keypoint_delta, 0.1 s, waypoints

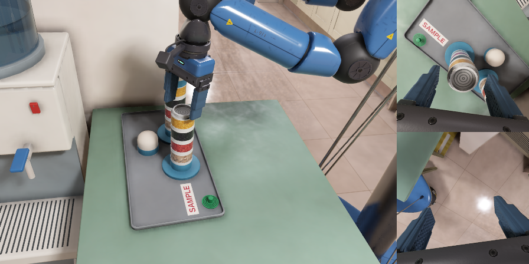R 134 433 1057, -8 100 -2, -82 -6 57, 94. L -10 422 609, -11 99 -4, -71 -5 70, 71. Base. Camera 625, 4 63 77, 100 -6 0

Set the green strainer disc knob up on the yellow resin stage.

R500499500 L528494459493492461435492503 B500499500
